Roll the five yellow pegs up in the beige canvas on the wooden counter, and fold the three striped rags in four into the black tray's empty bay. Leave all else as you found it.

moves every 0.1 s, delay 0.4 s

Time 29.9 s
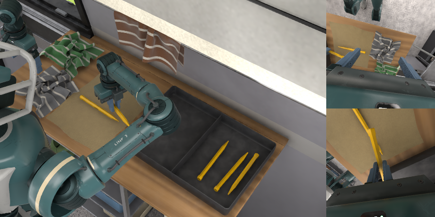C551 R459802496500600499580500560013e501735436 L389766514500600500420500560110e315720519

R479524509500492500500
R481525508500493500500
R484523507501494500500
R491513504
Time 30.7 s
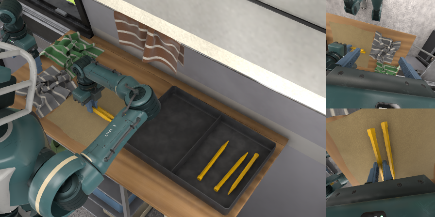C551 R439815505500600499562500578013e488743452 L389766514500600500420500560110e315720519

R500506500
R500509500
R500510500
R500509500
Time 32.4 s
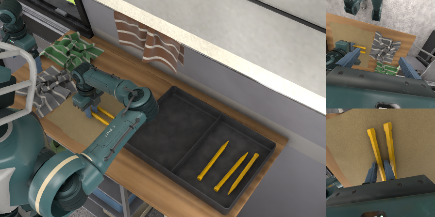C551 R438823506500600500561500579021e487747454 L389766514500600500420500560110e315720519

R505472498500503500500e504483493
R509476495500507500500
R518478491499511500500
R527478488499512500500
R535481485500513500500
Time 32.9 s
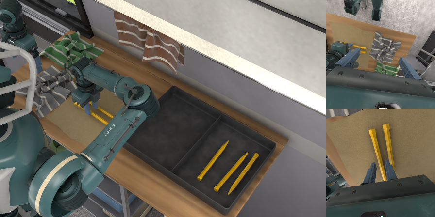C551 R438815505500600500561500579026e488743453 L389766514500600500420500560110e315720519

R539485483500514500500e524490470
R539492483500515500500e522493470
R537497483500515500500e520496471
R537499483499515500500e518499472
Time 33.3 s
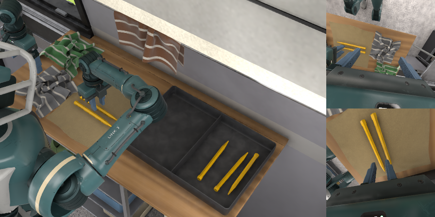C551 R447806501500600500573500568026e493737446 L389766514500600500420500560110e315720519

R538500483499515500500e517500471
R538501482500515500500e516501470
R540500481500516500500
R540500481500516500500
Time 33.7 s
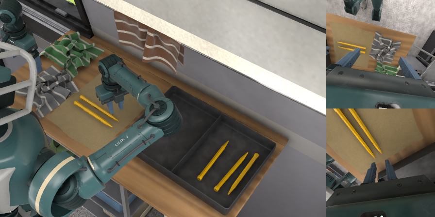C551 R464802494500600501587500550026e503734433 L389766514500600500420500560110e315720519

R541500481499516499500
R541500481499516499500
R541500481500516500500e507501471
R540500480500516500500
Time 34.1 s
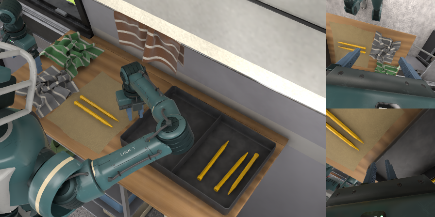C551 R481802485499600500596501528026e510735419 L389766514500600500420500560110e315720519

R540500481500516500500
R539500481500516499500
R538500481499515499500
R537500483499515500500
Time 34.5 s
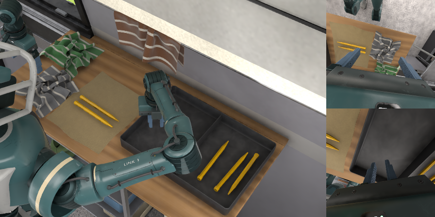C551 R499803477499600500600501504026e515736406 L389766514500600500420500560110e315720519

R536501484500515500500e501502485
R534501484500515499500
R532500485500514499500
R530501486500513500500
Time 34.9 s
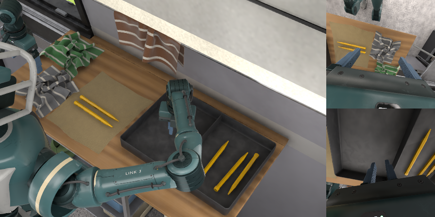C551 R516802469500600500598500480026e517739395 L389766514500600500420500560110e315720519

R529503487500511500500
R526511488500510500500
R524519489500509500500
R522523490500508499500e501506499
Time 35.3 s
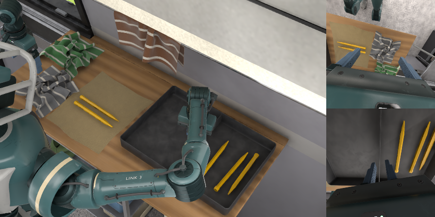C551 R530803462500600500591500459026e517740389 L389766514500600500420500560110e315720519

R519522492499506499500
R511513496500504499500
hold
R500500499500500500500
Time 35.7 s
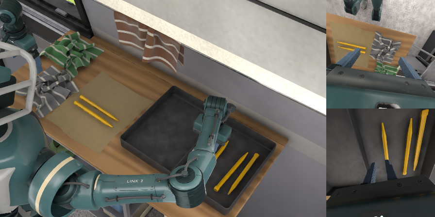C551 R542809457499600500584501446026e518744386 L389766514500600500420500560110e315720519

hold
hold
R500504501
R500509501
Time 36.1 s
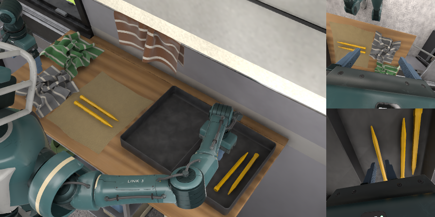C551 R546813455500600500581500442026e518745387 L389766514500600500420500560110e315720519

R500514500
R500516500
R500514500
R500510500
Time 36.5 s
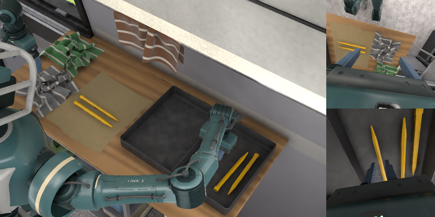C551 R546815455500600500581500442026e518746387 L389766514500600500420500560110e315720519

R500506500
hold
hold
hold
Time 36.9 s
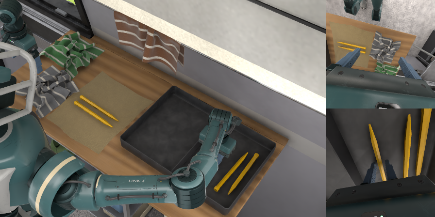C551 R546821455500600500581500442026e518748388 L389766514500600500420500560110e315720519

R500500500500500500495
hold
R500500500500500500495
hold
R500500500500500500495
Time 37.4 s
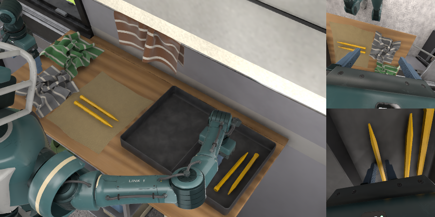C551 R546822455500600500581500442026e518748388 L389766514500600500420500560110e315720519

hold
R500500500500500500496
hold
R500500500500500500496
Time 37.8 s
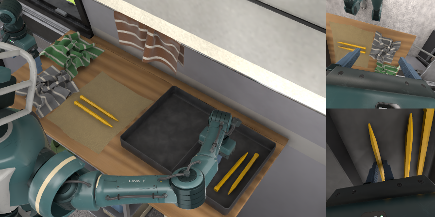C551 R546822455500600500581500442014e518748388 L389766514500600500420500560110e315720519

R500500500500500500504
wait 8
R499485500
R499471500
R499468500e498488496
R497472500500499500500e498488497
R492476503500495500500
R485480506500491500500
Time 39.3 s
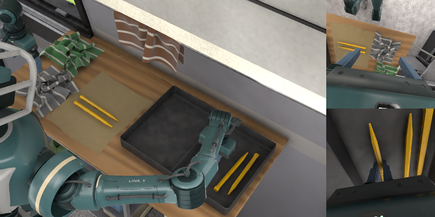C551 R546819455500600500581500442013e518748387 L390766514500600500420500560110e315720519

R474484511500488500500
R464486517500487500500
R459490520500487501500e499492512
R459494520500486501500e498490514
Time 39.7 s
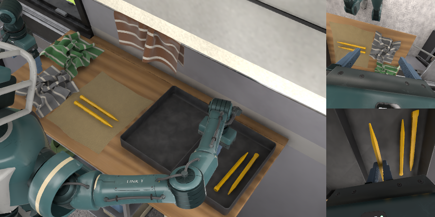C551 R544807456500600500583500445013e517743386 L390766514500600500420500560110e315720519

R461497519500485500500
R464500518500485500500
R465500518500485501500
R464500519500485501500
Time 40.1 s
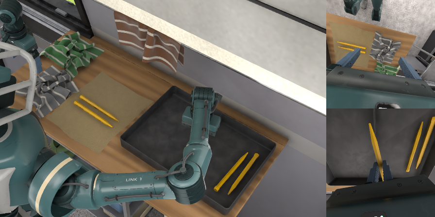C551 R530801462500600500592500461013e517740388 L389766514500600500420500560110e315720519

R464501520500484500500e496493524
R464501520500484500500
R465500519500484500500
R465501519500484501500
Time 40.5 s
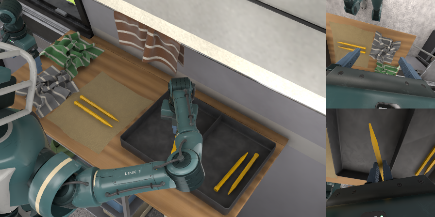C551 R513800470500600500599500483013e516738396 L390766514500600500420500560110e315720519

R465501520500484501500
R466501520500485500500e491496527
R466501519501485500500e489495527
R466501518501485500500
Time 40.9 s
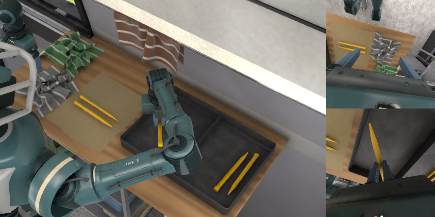C551 R500800478500600500600500504013e514735407 L389766514500600500420500560110e315720519

R467502518500485501500
R468502518500485501500
R469502517500485500500
R469502516500485500500e484499525
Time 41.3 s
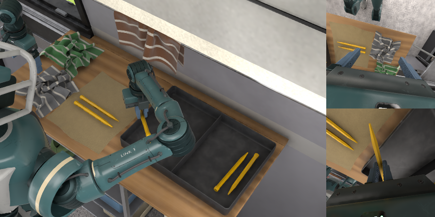C551 R483801487500600500595500531013e510734419 L389766514500600500420500560110e315720519

R470502516500486500500
R471502515501487500500
R472504514501488500500
R473508513500489500500
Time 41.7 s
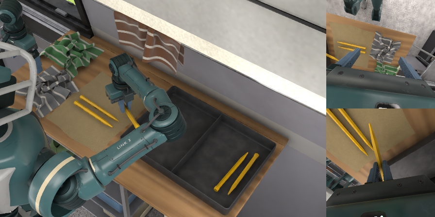C551 R468802495500600500586500552013e505735431 L389766514500600500420500560110e315720519

R474514512500491500500
R475519511500492500500e484507518
R477521509500492500500
R480519508501493500500
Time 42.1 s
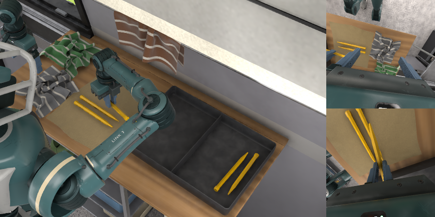C551 R456803502500600500573500568013e498736441 L389766514500600500420500560110e315720519

R488512505501496500500
hold
hold
hold
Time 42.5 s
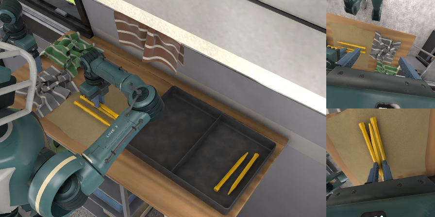C551 R445810507500600499563500577013e490740450 L389766514500600500420500560110e315720519

hold
R500503500
R500506500
R500509500
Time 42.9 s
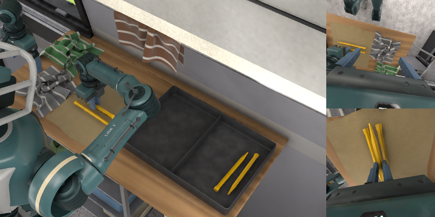C551 R442814508500600500561500579013e488742452 L389766514500600500420500560110e315720519

R500510500
R500509500
R500507500
R500504500
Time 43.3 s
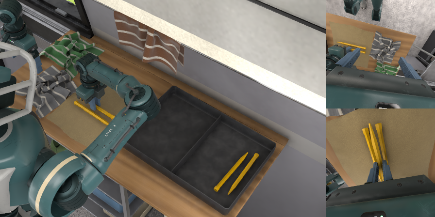C551 R442815508500600500561500579013e488742452 L389766514500600500420500560110e315720519

hold
R500500500
hold
R500500500500499500510
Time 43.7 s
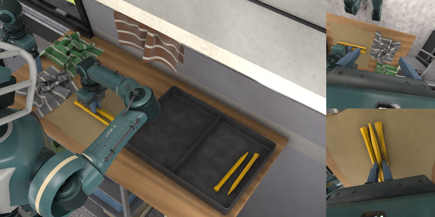C551 R442819508500600500561500579013e488745453 L389766514500600500420500560110e315720519

R500500500500499500508
hold
hold
hold
hold
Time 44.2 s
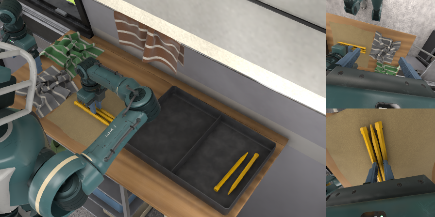C551 R442819508500600500560500580022e488745453 L389766514500600500420500560110e315720519

R501487499500501500504
R502474499500501500505
R504473498500503500500e503484493
R508480496500507501500e505486492
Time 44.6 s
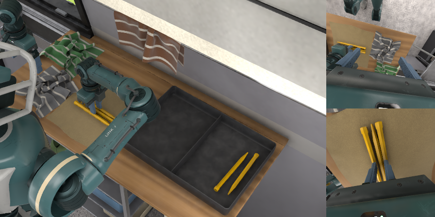C551 R442819508500600500560500580021e488745453 L389766514500600500420500560110e315720519

R518484492499511500500
R527485488499512500500
R534487485500513500500
R538490483500513500500
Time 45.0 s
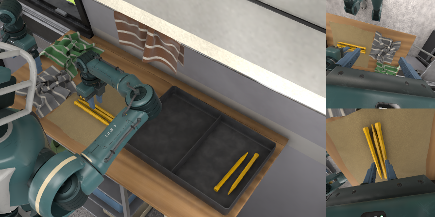C551 R443811507500600500562500579026e489740451 L389766514500600500420500560110e315720519

R538494482500514500500e521493471
R537498482500514500500
R537499481499514500500
R539500480499514500500
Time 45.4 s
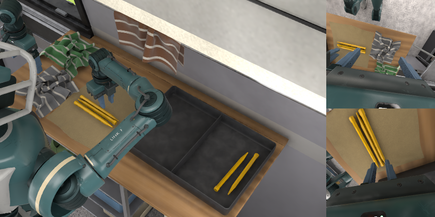C551 R455804502500600500577500564026e496736442 L389766514500600500420500560110e315720519

R540500478500514500500
R541500477500514499500e515499466
R542500476500515499500e512499467
R543500475500515500500e512503464
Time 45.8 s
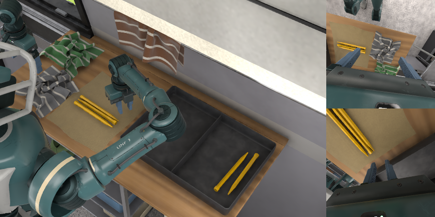C551 R472802493500600500588500547026e505735430 L389766514500600500420500560110e315720519

R544500475499515500500e510504465
R544500474499515500500e508505467
R543500474500515500500e506505468
R543500474500514499500
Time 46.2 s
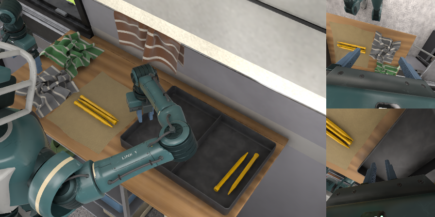C551 R490803483500600500597500526026e512735414 L389766514500600500420500560110e315720519

R543500475500514499500
R542500476499515500500
R540501476499515500500
R539501477500514500500e500504482
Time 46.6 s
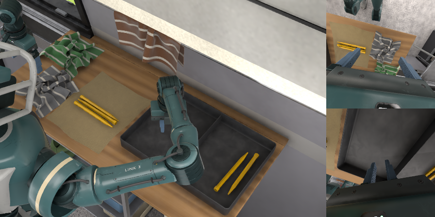C551 R509802472500600500600500503026e516738399 L389766514500600500420500560110e315720519

R538500478500513499500e499501484
R536499480500513499500
R533500482500513500500
R531501484500513500500
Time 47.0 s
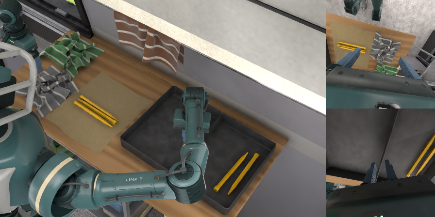C551 R527803461499600500598501481026e517741388 L389766514500600500420500560110e315720519

R529502485499513499500
R528504486499512499500
R525512488500511500500
R522519490500511500500
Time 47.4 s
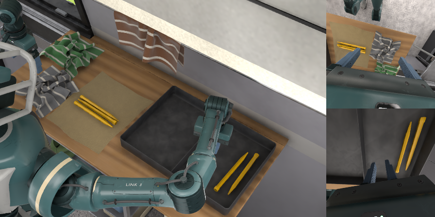C551 R542803452499600500593501462026e517743382 L389766514500600500420500560110e315720519

R520522492500511499500
R518521493500509499500
R511513495500505500500e500501503
R503504499500502500500
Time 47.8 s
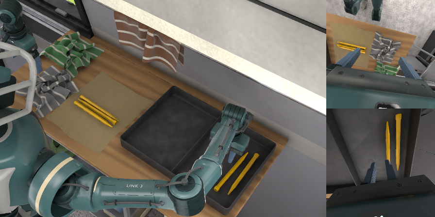C551 R554806447499600500584501446026e517745382 L389766514500600500420500560110e315720519

hold
hold
R500504500
R500509500
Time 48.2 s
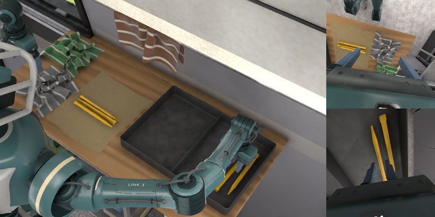C551 R560814444500600500578500437026e518747383 L390766514500600500420500560110e315720519

R500514500
R500516500
R500514500
R500511500
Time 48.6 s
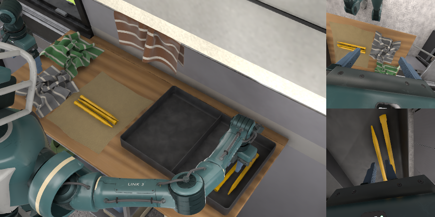C551 R560815444500600500577500437026e518747384 L389766514500600500420500560110e315720519

R500506500
hold
hold
R500500500500500500495
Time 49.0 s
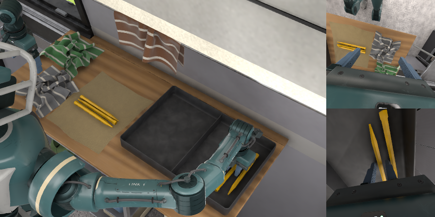C551 R560821444500600500577500437026e518749384 L389766514500600500420500560110e315720519

hold
R500500500500500500495
R500500500500500500495
R500500500500500500495
R500500500500500500495
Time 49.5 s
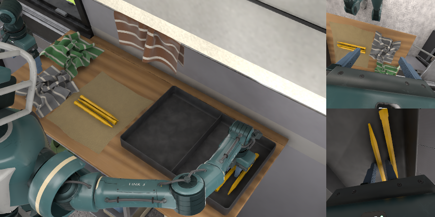C551 R560822444500600500577500437026e518750384 L389766514500600500420500560110e315720519

R500500500500500500496
hold
R500500500500500500496
R500500500500500500504
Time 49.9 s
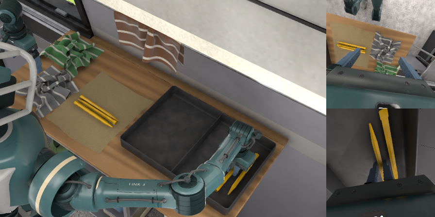C551 R560822444500600500577500437014e518750384 L389766514500600500420500560110e315720519

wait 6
R499485500
R499471500
R499467500
R498471500500499500500
R494478501500495500500e498490496
R489483503500491500500
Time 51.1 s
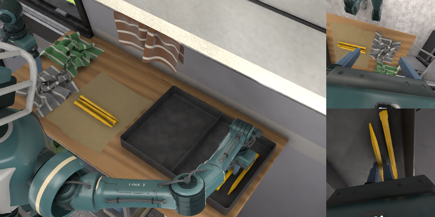C551 R560819444500600500577500437013e518749384 L390766514500600500420500560110e315720519

R481486508500489500500
R474487512500487500500
R468489515500486500500
R465492517500486501500
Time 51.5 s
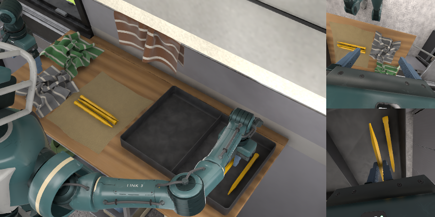C551 R558807444500600500580500439013e517745382 L390766514500600500420500560110e315720519

R464496518500486501500
R464498519500485501500e500493509
R464499520500485500500e500492512
R464500521500486500500e500494514
